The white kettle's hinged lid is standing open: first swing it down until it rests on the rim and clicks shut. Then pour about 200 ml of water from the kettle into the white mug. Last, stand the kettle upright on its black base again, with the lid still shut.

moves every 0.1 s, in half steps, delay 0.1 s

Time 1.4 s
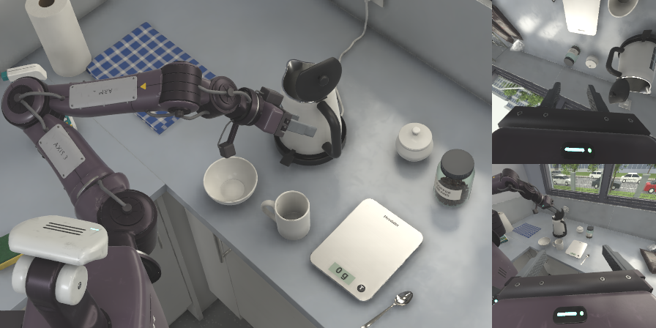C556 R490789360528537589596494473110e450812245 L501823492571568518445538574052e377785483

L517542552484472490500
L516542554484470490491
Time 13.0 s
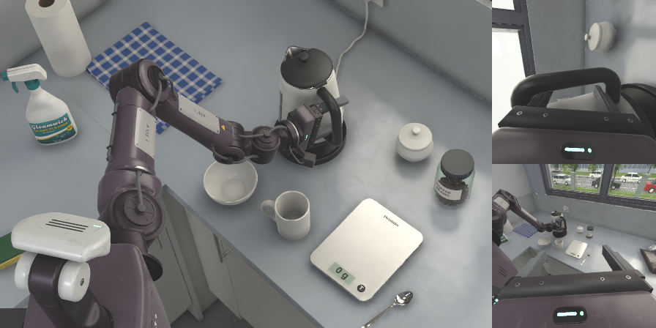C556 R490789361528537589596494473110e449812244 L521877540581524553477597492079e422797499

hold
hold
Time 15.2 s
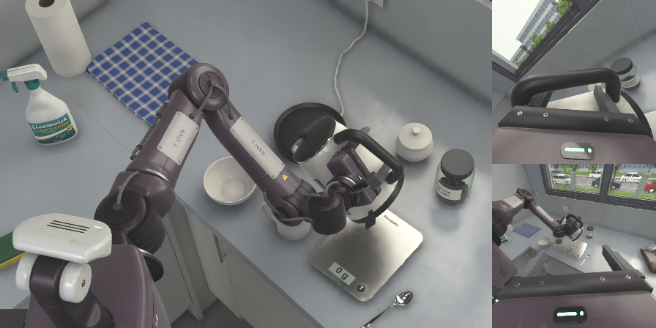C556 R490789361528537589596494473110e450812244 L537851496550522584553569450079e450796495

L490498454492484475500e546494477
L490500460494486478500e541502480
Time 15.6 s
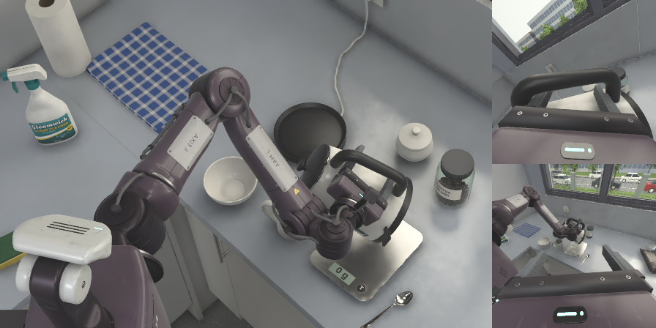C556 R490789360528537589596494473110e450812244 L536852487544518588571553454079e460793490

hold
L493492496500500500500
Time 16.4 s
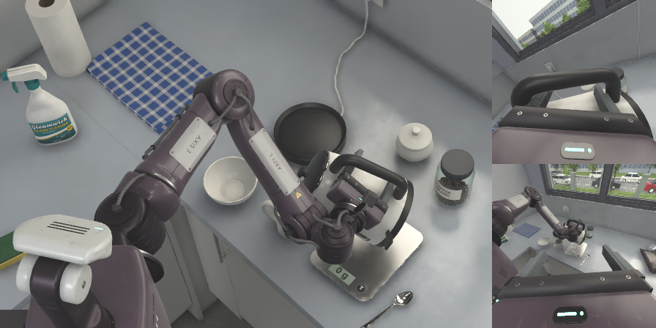C556 R490789360528537589596494473110e450812244 L536853486543518588573551454079e462794489

hold
hold
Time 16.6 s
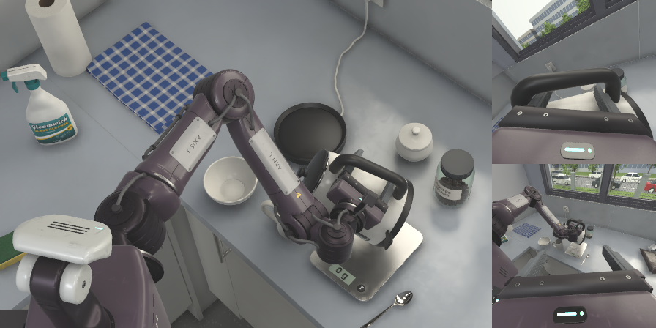C556 R490789360528537589596494473110e450812244 L536853486543518588573551454079e462794489

hold
hold
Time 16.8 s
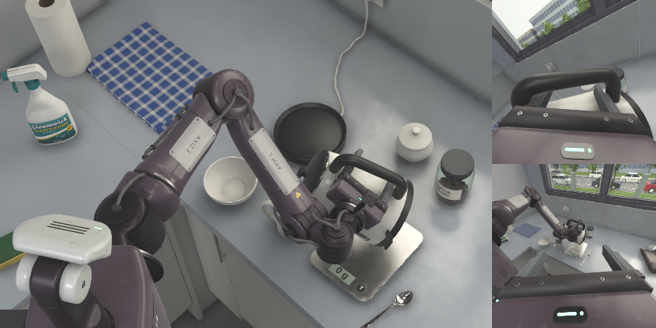C556 R490789360528537589596494473110e450812244 L536853486543518588573551454080e462794489

hold
hold
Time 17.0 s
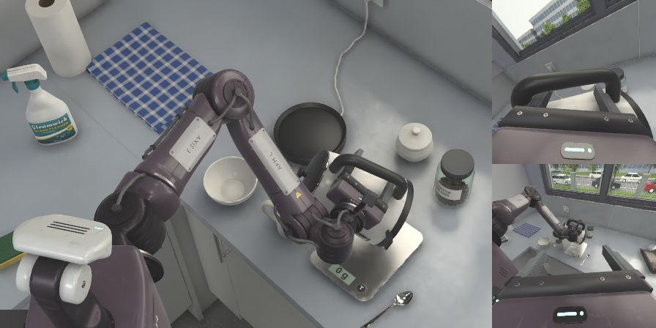C556 R490789360528537589596494473110e450812244 L536853486543518588573551454080e462794489

hold
hold
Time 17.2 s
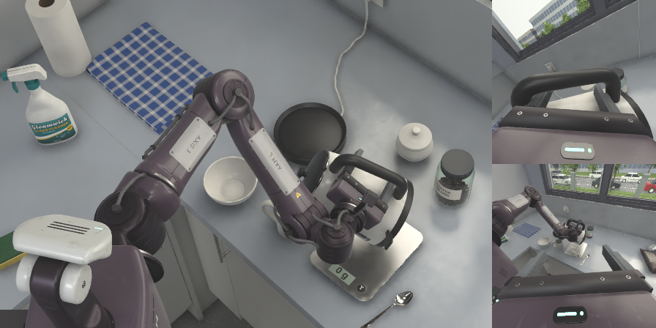C556 R490789360528537589596494473110e450812244 L536853486543518588573551454080e462794489

hold
hold
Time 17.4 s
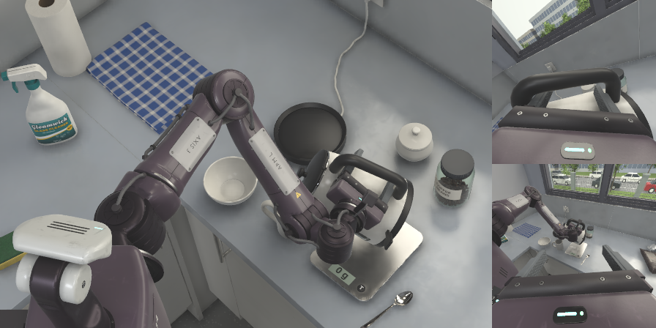C556 R490789360528537589596494473110e450812244 L536853486543518588573551454080e462794489

hold
hold
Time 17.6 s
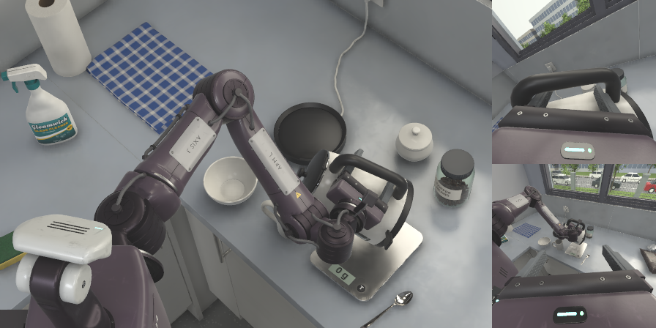C556 R490789360528537589596494473110e450812244 L536853486543518588573551454080e462794489

hold
hold
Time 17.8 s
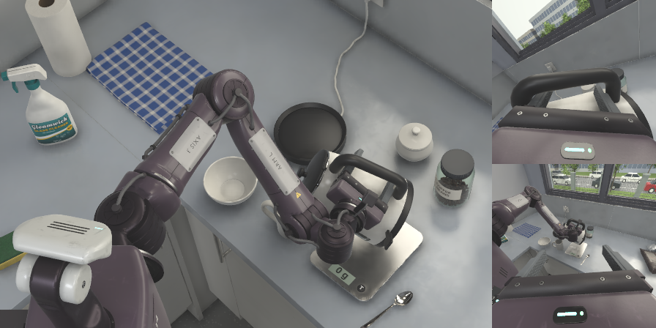C556 R490789360528537589596494473110e450812244 L536853486543518588573551454080e462794489

hold
hold
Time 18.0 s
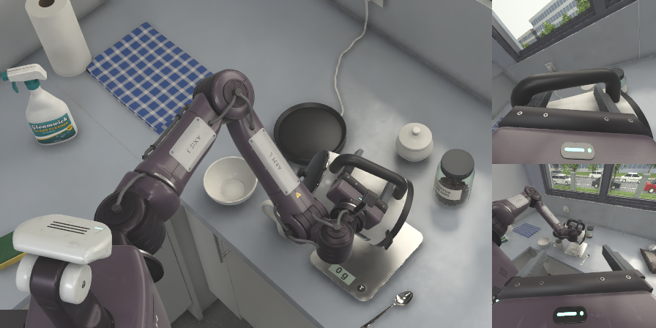C556 R490789360528537589596494473110e450812244 L536853486543518588573551454080e462794489

hold
hold
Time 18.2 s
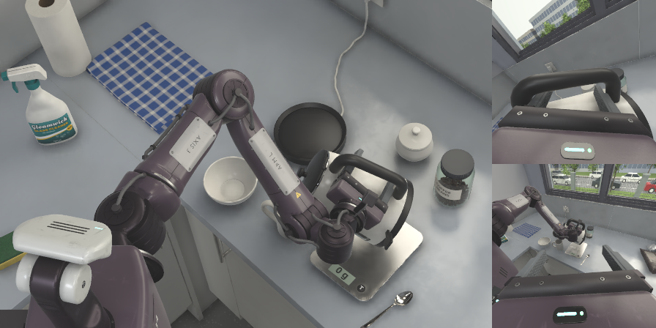C556 R490789360528537589596494473110e450812244 L536853486543518588573551454080e462794489

hold
hold
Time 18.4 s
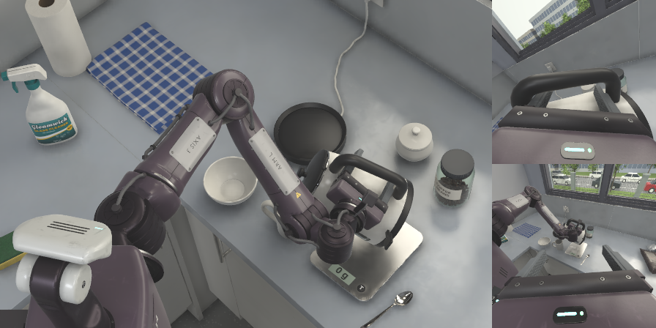C556 R490789360528537589596494473110e450812244 L536853486543518588573551454080e462794489

hold
hold
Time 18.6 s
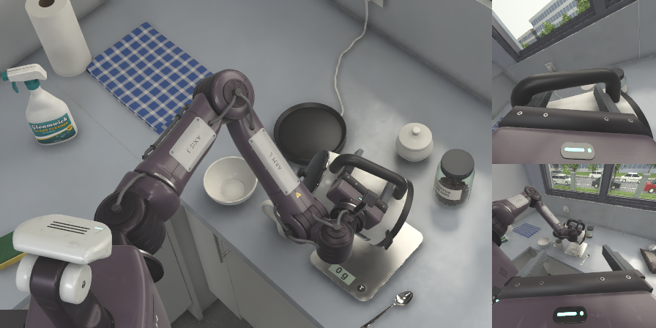C556 R490789360528537589596494473110e450812244 L536853486543518588573551454080e462794489

hold
hold
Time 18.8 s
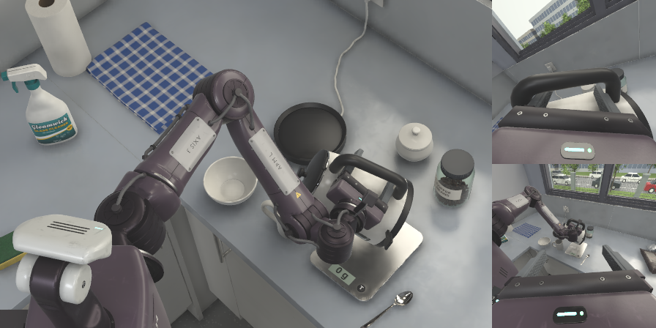C556 R490789360528537589596494473110e450812244 L536853486543518588573551454080e462794489

hold
hold
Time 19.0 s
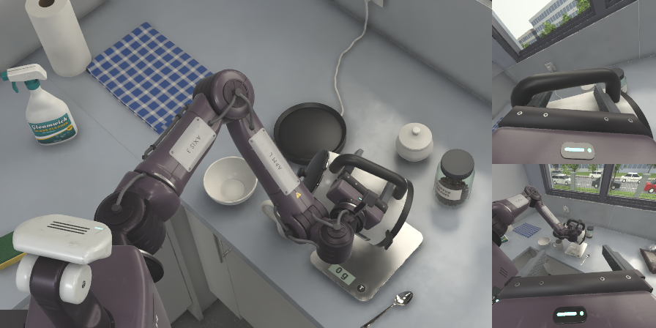C556 R490789360528537589596494473110e450812244 L536853486543518588573551454080e462794489

hold
hold
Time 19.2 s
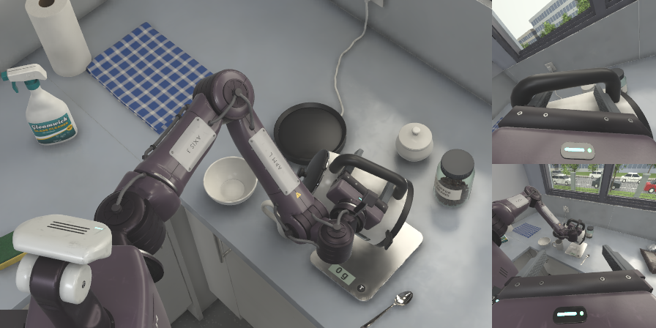C556 R490789360528537589596494473110e450812244 L536853486543518588573551454080e462794489

hold
hold
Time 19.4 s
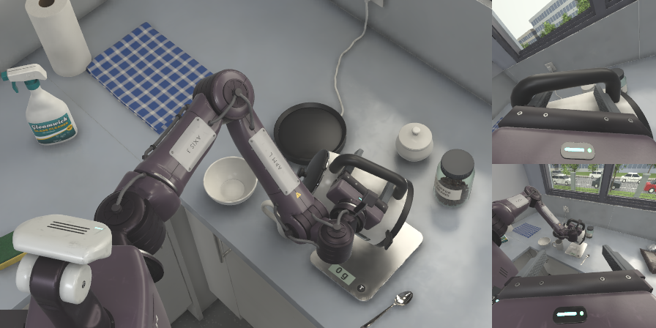C556 R490789360528537589596494473110e450812244 L536853486543518588573551454080e462794489

hold
hold
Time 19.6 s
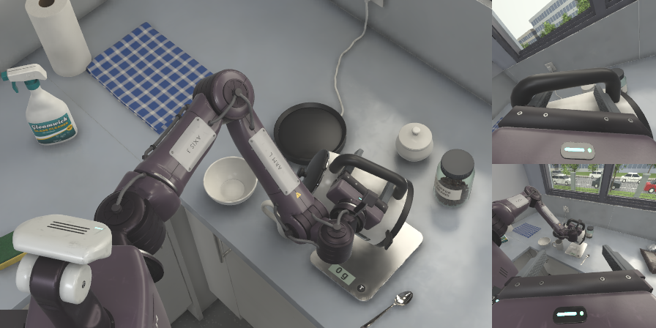C556 R490789360528537589596494473110e450812244 L536853486543518588573551454080e462794489

hold
L485494496497500489500e493498504
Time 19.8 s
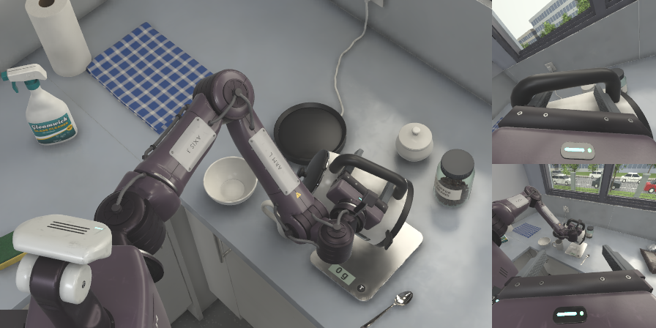C556 R490789360528537589596494473110e450812244 L536853486543518588573551454080e462794489

L473496493493500479500e488492507
L467498491492500477500e480496511
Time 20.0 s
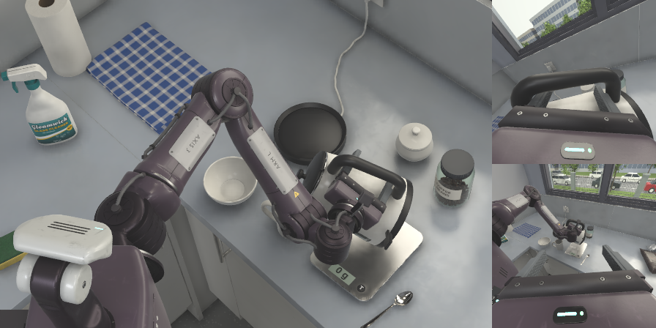C556 R490789360528537589596494473110e450812244 L534853486544517588575546453080e462793489

L467498493494500478500e473502516
L474498497496500484500e479506515
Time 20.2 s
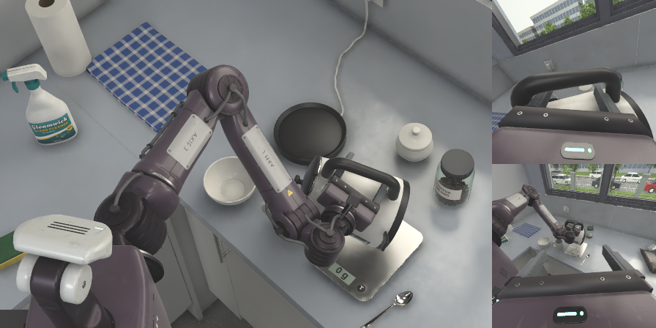C556 R490789360528537589596494473110e450812244 L531854486546515587579538452080e460792490

L486496498496500493500e486506507
L490496497497500495500e494506507
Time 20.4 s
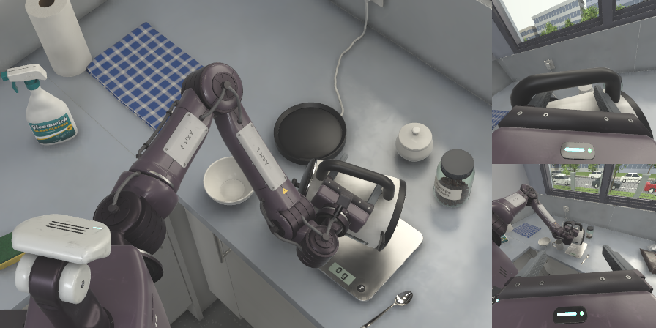C556 R490789360528537589596494473110e450812244 L529854486547514587581533451080e457792491

L492494498497498495500e496504501
L490492497497498495500e493506504
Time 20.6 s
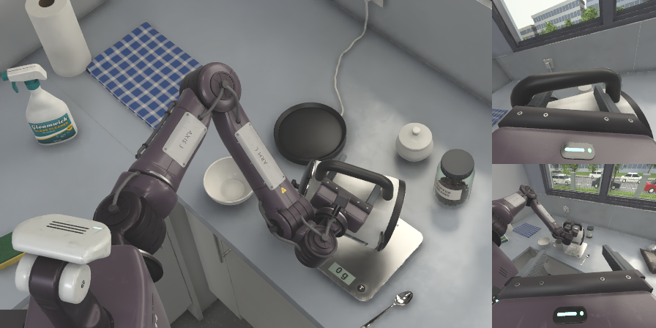C556 R490789360528537589596494473110e450812244 L529855486547514587581531451080e456792492

L490488499499500496500e488502505
L488488499499500496500e490502506
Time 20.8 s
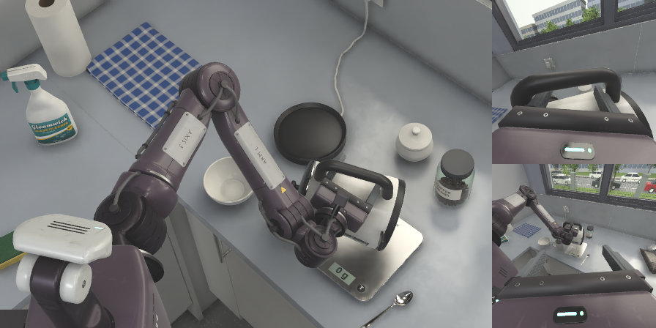C556 R490789360528537589596494473110e450812244 L528855486547514587582530451080e456793492

L490486497498500493500e489502503
L490486497498500493500
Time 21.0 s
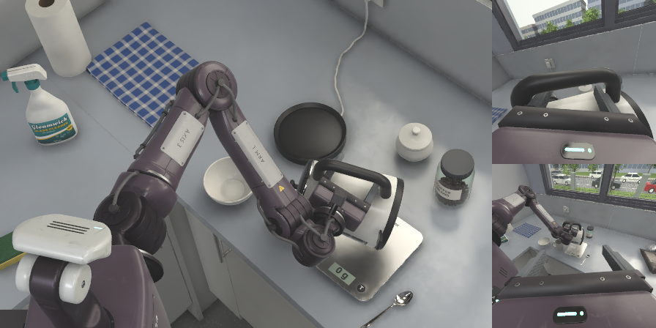C556 R490789360528537589596494473110e450812244 L527854486547513587582529451080e454793493

L492486498497500495500
L490488499497500495500
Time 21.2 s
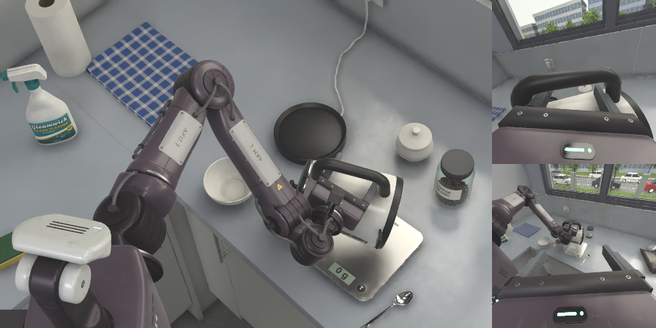C556 R490789360528537589596494473110e450812244 L527853486547513587583527451080e453793493

L490488499498500493500
L490488499500500494500
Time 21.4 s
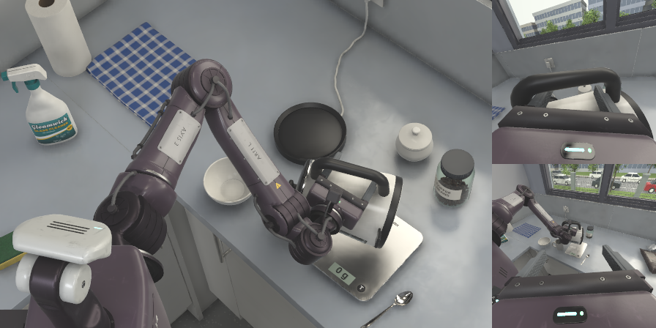C556 R490789360528537589596494473110e450812244 L526853487548513587583525451080e452792494

L490488497500500494500
L490488497498500493500
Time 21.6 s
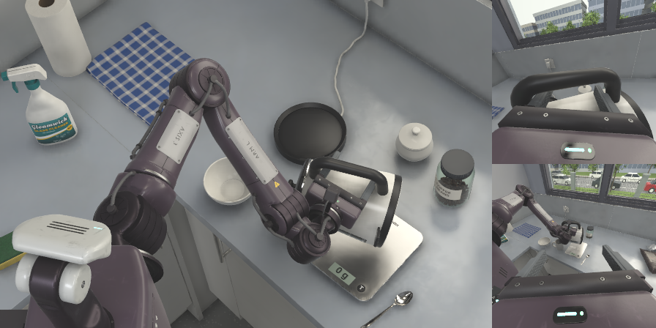C556 R490789360528537589596494473110e450812244 L526852487548512587584524451080e451792494

L490486497
L490486499497500495500e485510508
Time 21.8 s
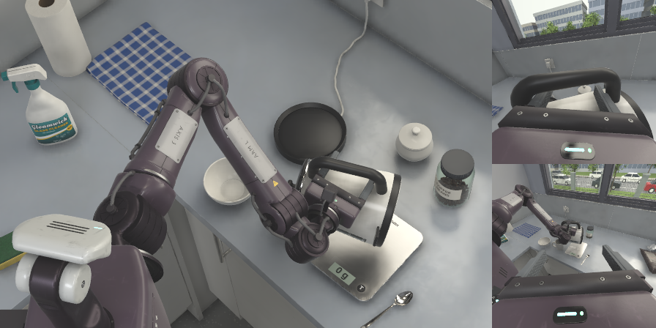C556 R490789360528537589596494473110e450812244 L525852487548512587584522450080e450792494

L490488499498500493500e488508505
L490490499498500493500e491504504
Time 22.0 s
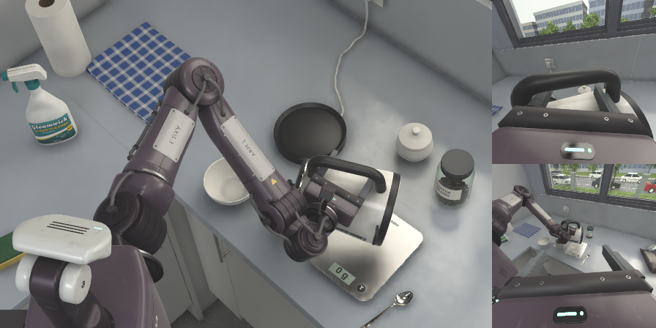C556 R490789360528537589596494473110e450812244 L524851487548512587584520450080e448793495

L490488499498498493500e491502504
L490488499e490504506
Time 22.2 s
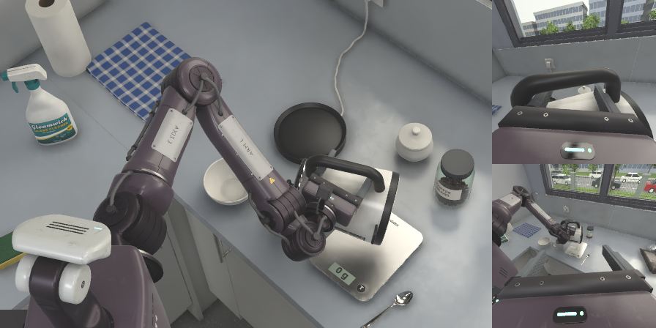C556 R490789360528537589596494473110e450812244 L524851487549511587585518450080e447793495

L490488497499500496500e491506504
hold
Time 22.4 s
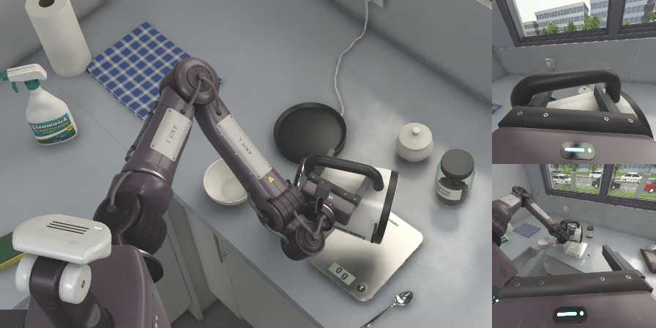C556 R490789360528537589596494473110e450812244 L523850487548511587585518450080e446794496

L494492498499500496500
hold
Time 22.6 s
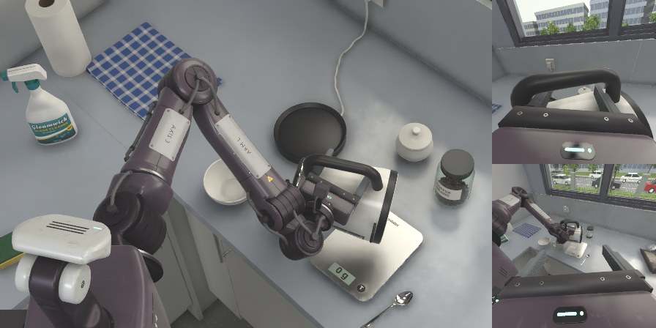C556 R490789360528537589596494473110e450812244 L523850487549511587585517450080e445794496

hold
hold
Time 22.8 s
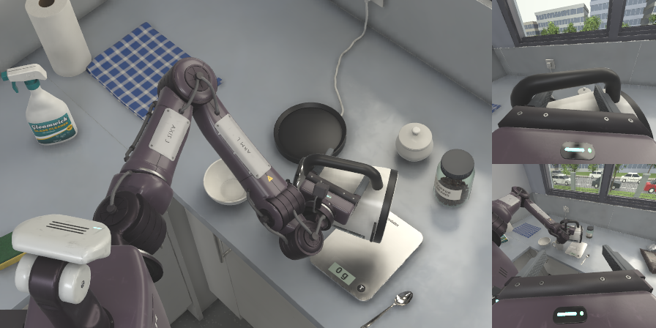C556 R490789360528537589596494473110e450812244 L523850488549510587585516450080e445794496

hold
hold
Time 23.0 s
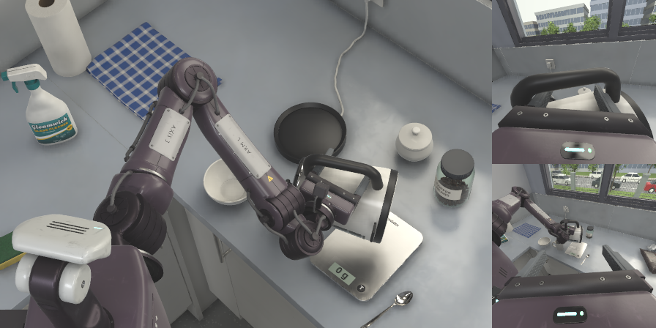C556 R490789360528537589596494473110e450812244 L523850488549510587585516450080e445794496

hold
hold
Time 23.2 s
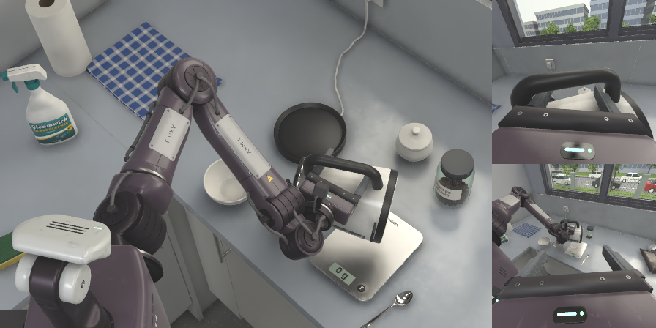C556 R490789360528537589596494473110e450812244 L523850488549510587585516450080e445794496

hold
hold
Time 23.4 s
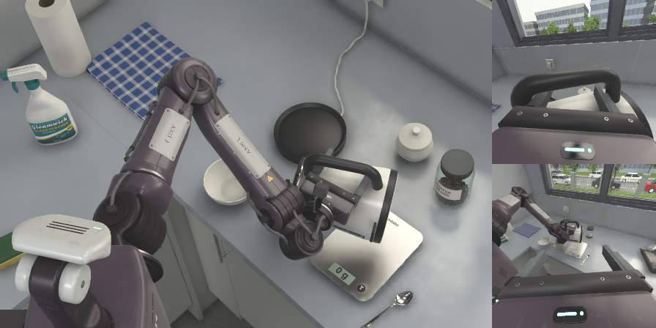C556 R490789360528537589596494473110e450812244 L523850488549510587585516450080e445794496

hold
hold
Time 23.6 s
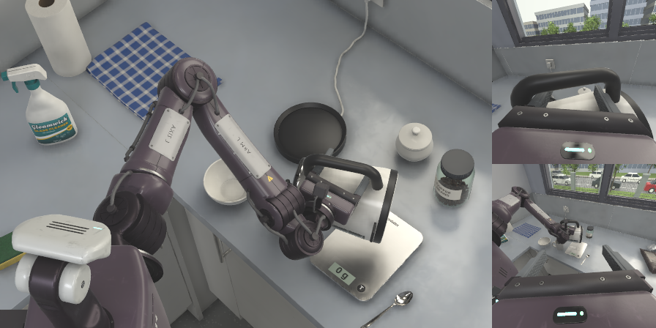C556 R490789360528537589596494473110e450812244 L523850488549510587585516450080e445794496

hold
hold
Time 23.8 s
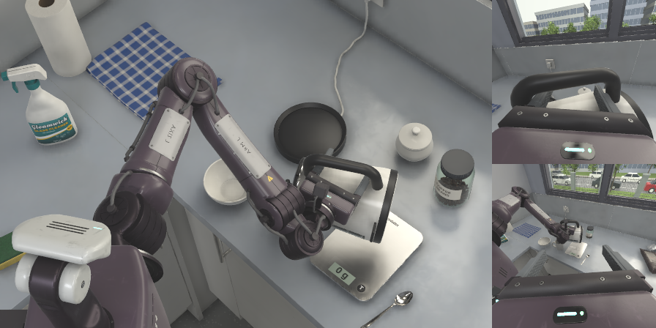C556 R490789360528537589596494473110e450812244 L523850488549510587585516450080e445794496

hold
hold
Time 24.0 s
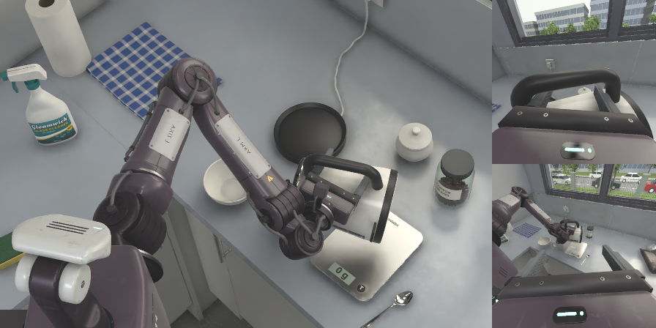C556 R490789360528537589596494473110e450812244 L523850488549510587585516450080e445794496

hold
hold
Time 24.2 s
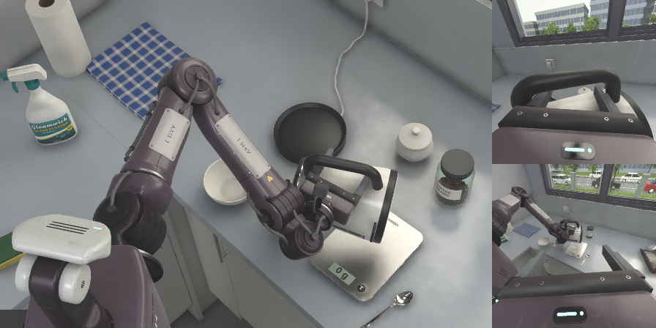C556 R490789360528537589596494473110e450812244 L523850488549510587585516450080e445794496

L510506492502500509500
L526516488505500520500
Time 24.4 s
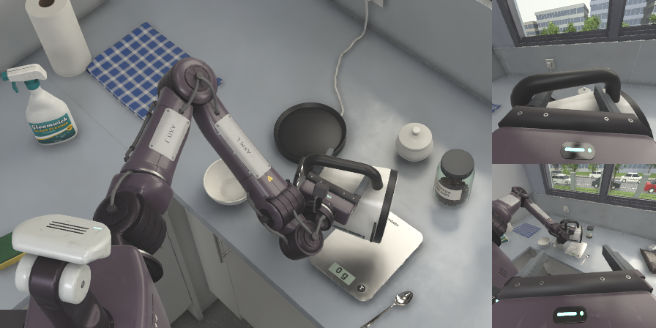C556 R490789360528537589596494473110e450812244 L523850488548511587585518450080e445794496

L528514487506500522500e527524493
L526506486506500522500e519528493
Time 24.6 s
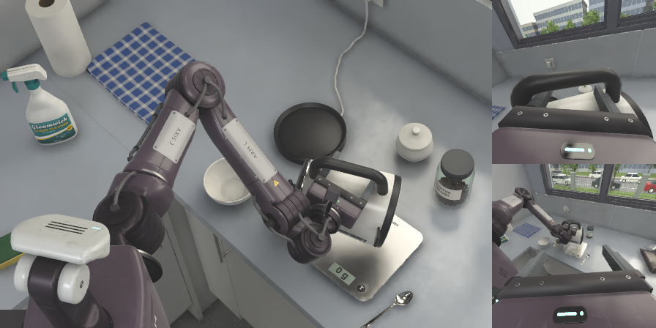C556 R490789360528537589596494473110e450812244 L527853486547513587583527451080e449795495

L524496488506502522500e512524493
L522486489507502521500e515514492
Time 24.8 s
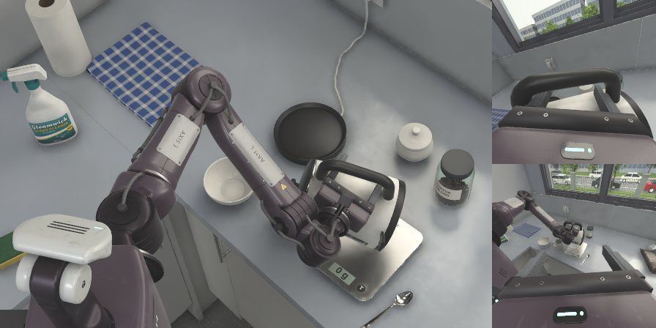C556 R490789360528537589596494473110e450812244 L530854485545516588580537452080e451799494

L519484491507500519500e517514492
L517486490505500518500e514516493
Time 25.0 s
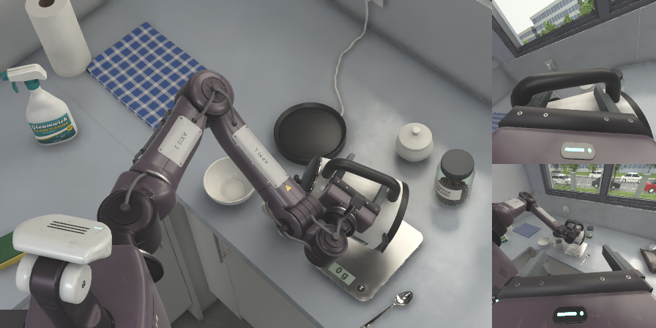C556 R490789360528537589596494473110e450812244 L533853485544517588576545453080e452801494

L510490492503502511500
hold
